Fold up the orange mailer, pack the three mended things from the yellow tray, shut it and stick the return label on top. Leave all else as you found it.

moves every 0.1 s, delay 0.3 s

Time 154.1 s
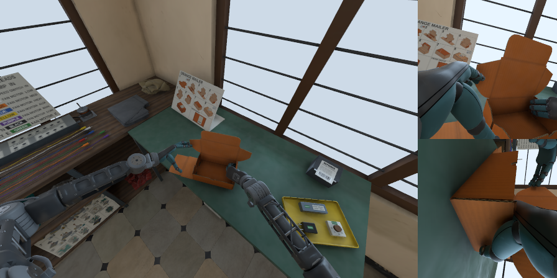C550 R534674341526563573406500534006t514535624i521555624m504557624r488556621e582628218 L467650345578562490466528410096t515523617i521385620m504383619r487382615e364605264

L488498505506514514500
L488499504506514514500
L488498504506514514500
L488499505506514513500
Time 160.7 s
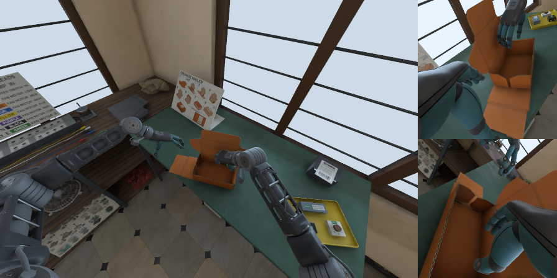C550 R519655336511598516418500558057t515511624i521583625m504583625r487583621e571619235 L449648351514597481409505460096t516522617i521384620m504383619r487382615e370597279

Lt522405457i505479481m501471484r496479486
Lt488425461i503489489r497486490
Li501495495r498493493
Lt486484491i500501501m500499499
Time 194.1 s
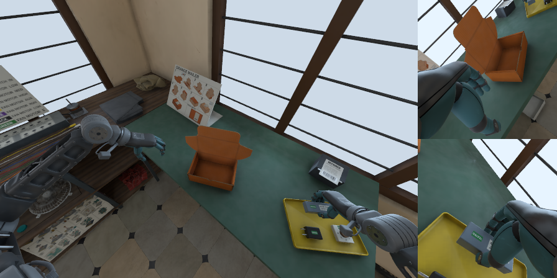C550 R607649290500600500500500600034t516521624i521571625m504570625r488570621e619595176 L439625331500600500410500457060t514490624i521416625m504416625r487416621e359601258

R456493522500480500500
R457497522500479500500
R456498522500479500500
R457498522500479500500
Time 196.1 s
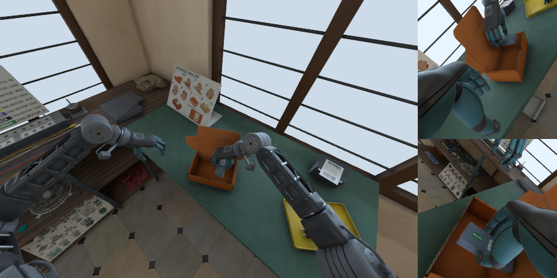C550 R509643331500600500404500529035t515521624i521570625m504570626r488570622e571600246 L439625331500600500410500457060t514490624i521416625m504416625r487416621e359600258

hold
hold
hold
R500505500
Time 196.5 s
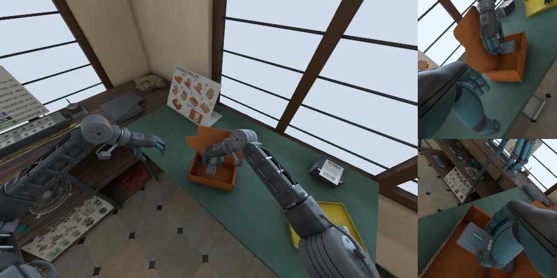C550 R503643332500600500403500525035t515521624i521570625m504570626r488570622e566598249 L439625331500600500410500457060t514490624i521416625m504416625r487416621e359601258

R500512500e500501500
R500523499e501500500
R500531500e500499500
R500537500t501523494m501492497r499496499e497500501
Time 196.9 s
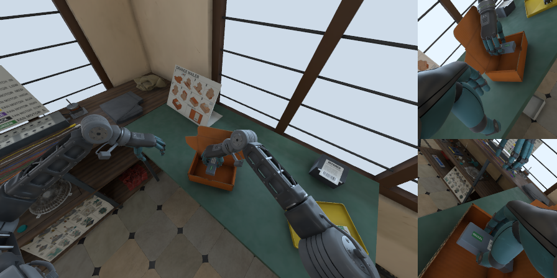C550 R503646332500600500403500525035t515521624i521570625m504570626r488570622e566598248 L439625331500600500410500457060t514490624i521416625m504416625r487416621e359601258

R499536500e493504501
R500529500
R500520499
R500509500
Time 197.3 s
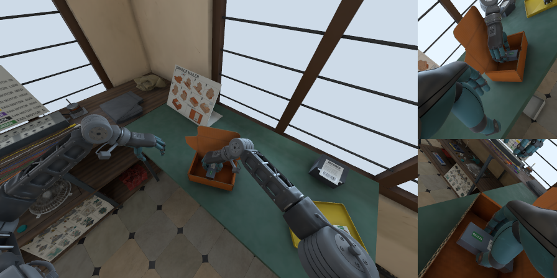C550 R503659332500600500403500525034t515521624i521570625m504570625r487570622e565598249 L439625331500600500410500457060t514490624i521416625m504416625r487416621e359601258

hold
hold
hold
Rt499512498i500494499m500496499r500499500
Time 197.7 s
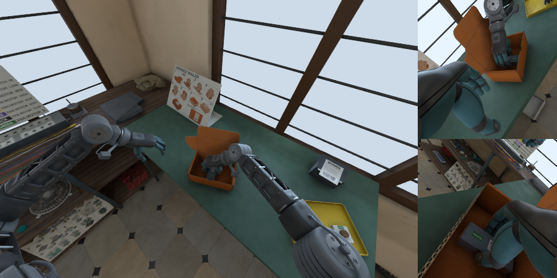C550 R503664332500600500403500525034t516521624i521570625m504570625r487570621e563600248 L439625331500600500410500457060t514490624i521416625m504416625r487416621e359601258

Rt501500500i500499500m500499500r501500500
Rt500498500i500502500m500502500r500502500
Rt500496500i500504500m500504500r500504500
Rt499493500i500509500m500510500r500510500
Ri500508500
R500500500t499497500i500505500m500505500
Rt500501500
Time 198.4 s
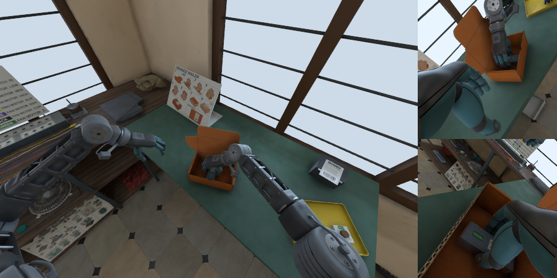C550 R503665332500600500403500525041t516517625i521573625m504573625r487573622e563601248 L439625331500600500410500457060t514490624i521416625m504416625r487416621e359601258

R500494500
R500482500
R503466499
R508454497500502500500e523479500
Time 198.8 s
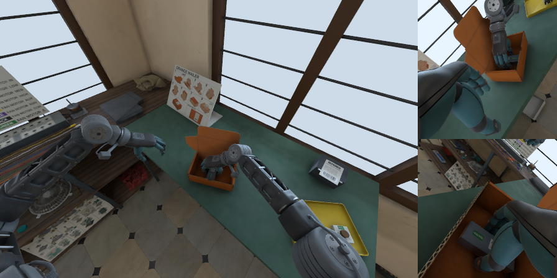C550 R503665332500600500403500525052t515513625i521580625m504580625r487580622e563601248 L439625331500600500410500457060t514490624i521416625m504416625r487416621e359601258

R521455492500506500500t500498500i500501500m500501500r500502500
R537468485500511500500
R550480479499515500500t500498500i500502500m500502500
R554484477499516500500e554491467
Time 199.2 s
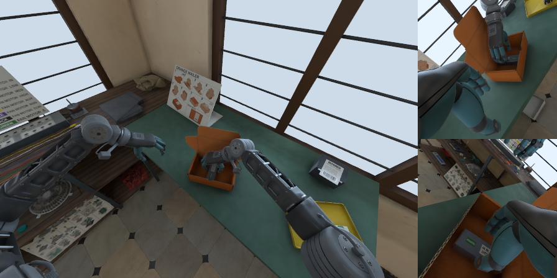C550 R505650331500600501404500527051t515514625i521580625m504580625r487580622e572594247 L439625331500600500410500457060t514490624i521416625m504416625r487416621e359601258

R553485477499516500500t500498500i500502500m500502500r501502500e550489463
R553488476500516500500e546490460
R553492475499516500500t500498500i500502500m500502500r500503500e541492458
R554495473499517500500t500498500i500502500e537493456
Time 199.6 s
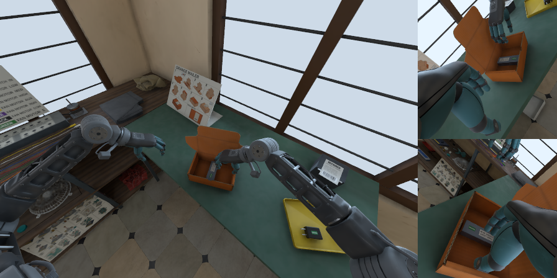C550 R525641323500600500411500546055t515512625i521582625m504582625r487582622e594590235 L439625331500600500410500457060t514490624i521416625m504416625r487416621e359601258

R553497472499517500500t500498500i500503500m500503500r500502500e533493454
R553499471500517500500i500502500m500502500e529494452
R552501471500517500500t500498500i500502500m500502500r500502500e524494453
R552502471499517500500e521493451
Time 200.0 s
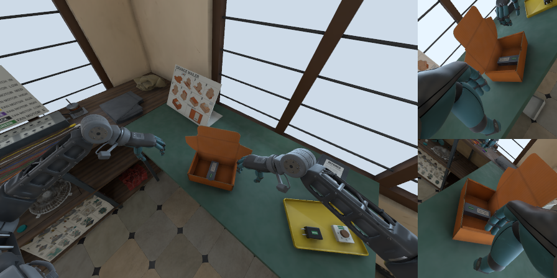C550 R547638313500600500425500566059t515510625i521584625m504584625r487585622e610587217 L439625331500600500410500457060t514490624i521416625m504416625r487416621e359601258

R552502471499517500500t500497500i500502500m500502500r500502500
R552501471499517500500
R552501471500517500500t500498500i500502500m500502500r500502500
R552501471500517500500
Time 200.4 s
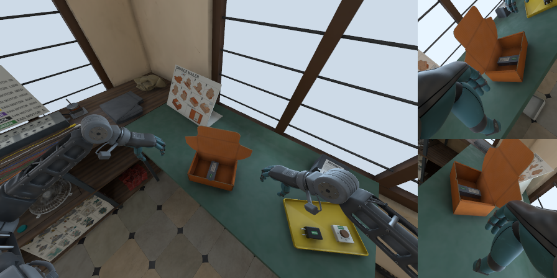C550 R568638301500600500442500582063t515508625i521586625m504586625r487587622e619584197 L439625331500600500410500457060t514490624i521416625m504416625r487416621e359601258

R553501471500517499500t500498500i500502500m500502500r500502500
R552501472500518500500m500502500
R552501472499518500500t500497500i500502500m500503500r500502500
R552501471499517500500m500502500
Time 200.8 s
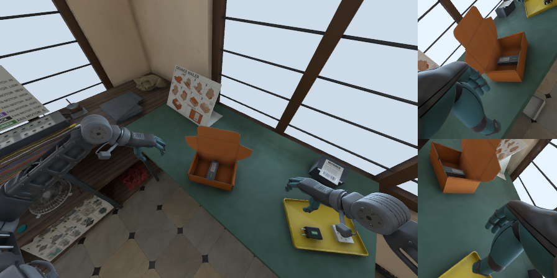C550 R589639289500600500464500593067t515506625i521588625m504588625r488589622e622582178 L439625331500600500410500457060t514490624i521416625m504416625r487416621e359601258

R553501471500517500500t500498500i500502500m500502500r500502500
R553501471500517500500r500502500
R547501474500516500500t500498500i500502500m500501500r500502500
R537501480500512500500m500501500
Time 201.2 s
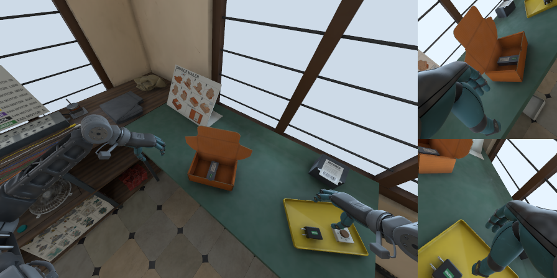C550 R611639277500600500488500599072t515503625i521590625m504591625r487591622e622579162 L439625331500600500410500457060t514490624i521416625m504416625r487416621e359601258

R523501487500508499500
R511500494
hold
hold
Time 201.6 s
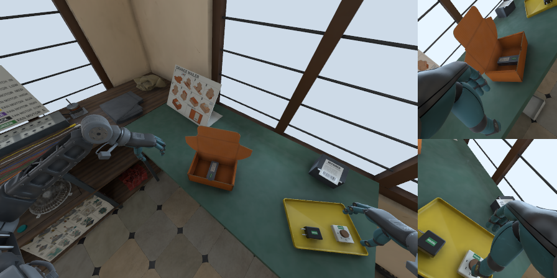C550 R628639268500600500508500600076t515501625i521592625m504592625r487593622e620576154 L439625331500600500410500457060t514490624i521416625m504416625r487416621e359601258

hold
R499507500
R499515500
R500529500
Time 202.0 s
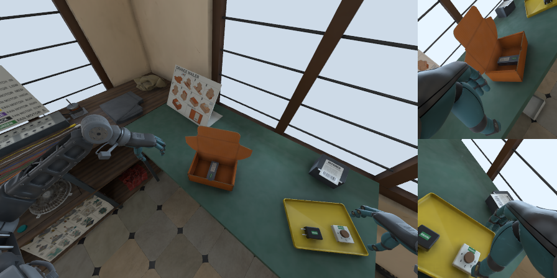C550 R630639267500600500510500600076t515501625i521592625m504592625r487593622e620576154 L439625331500600500410500457060t514490624i521416625m504416625r487416621e359601258

R500539500
R500545500e502507509
R499542500
R500532500500500500500
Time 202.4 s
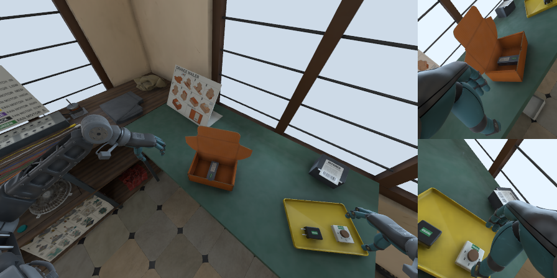C550 R630650267500600500509500600076t515501625i521592625m504592625r487593622e620578156 L439625331500600500410500457060t514490624i521416625m504416625r487416621e359601258

R500523500
R501511500
hold
hold
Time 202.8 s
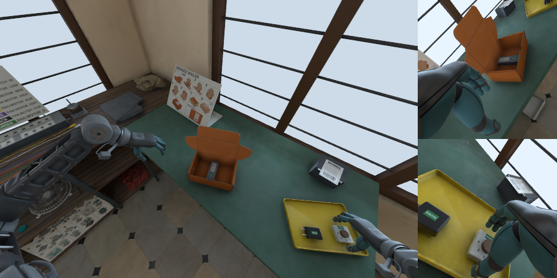C550 R629663267500600500509500600076t515501625i521592625m504592625r487593622e621581159 L439625331500600500410500457060t514490624i521416625m504416625r487416621e359601258

Rt500503500i500495500m500495500r500495500
hold
Rt500503500i500495500m500495500r500495500
Rt500503500i500495500m500495500r500495500
Rt500503500i500495500m500495500r500495500
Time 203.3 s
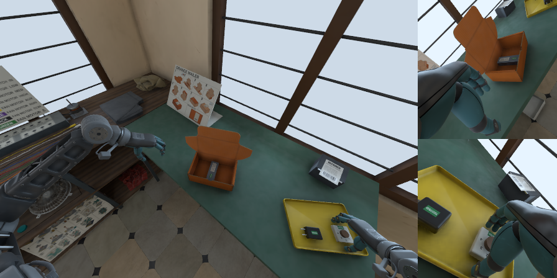C550 R629665267500600500509500600072t515502625i521590625m504590625r487590622e621582159 L439625331500600500410500457060t514490624i521416625m504416625r487416621e359601258

Rt500503500i500495500m500495500r500495500
Rt500503500i500495500m500495500r500495500
Rt500503500i500495500m500495500r500495500
Rt500504500i500495500m500495500r500495500
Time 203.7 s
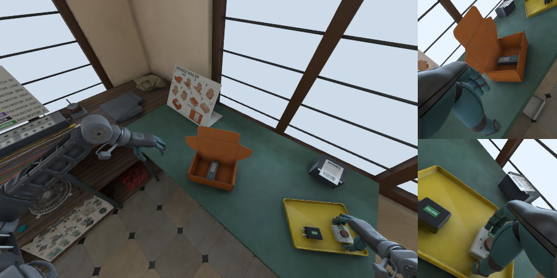C550 R629664267500600500509500600063t515506625i521583625m504584625r487584622e621582159 L439625331500600500410500457060t514490624i521416625m504416625r487416621e359601258

Rt500504500i500495500m500495500r500495500
Rt500499500i500495500m500495500r500495500
Rt500504500i500498500m500499500r500495500
Rt500515499i500494499m500498499r500499500
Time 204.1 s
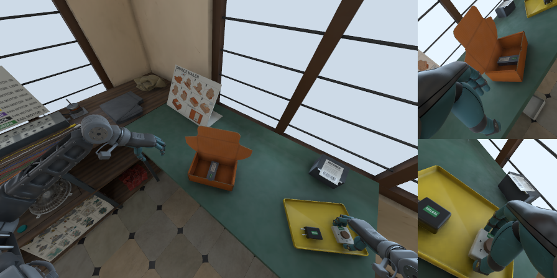C550 R630664267500600500509500600054t515509625i521578626m504578625r488578622e621582159 L439625331500600500410500457060t514490624i521416625m504416625r487416621e359601258

Rt501525497i500491498m500497499r500498500
Rt501526497i500489498m500495499r500497499
Rt501526496i499486497m500492498
Rt500525496i499485497m500491498
